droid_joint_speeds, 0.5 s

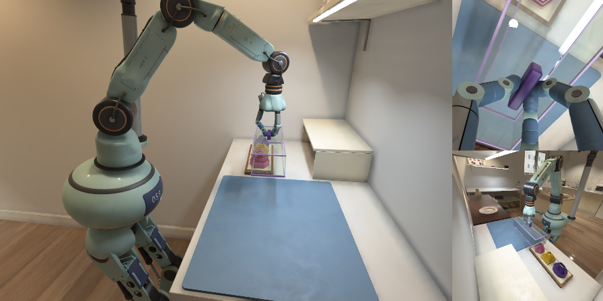R joints -21 26 92 -3 58 23, 482 181 218, -2 -1 -100, 100 -1 -2, 8, tips 0 -17 146, 6 8 143, -6 8 143. Torso joints 300. Base. Camera 476 -740 525, -16 91 -38, 99 17 -2

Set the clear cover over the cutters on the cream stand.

[-0.42, 0.18, -0.28, -0.03, 0.12, 0.43, 1.00, 0.000, 0.000, 0.000, 0.000, 0.000, 0.000, 0.000, 0.000, 0.000, 0.000, 0.000, 0.000, 0.000]
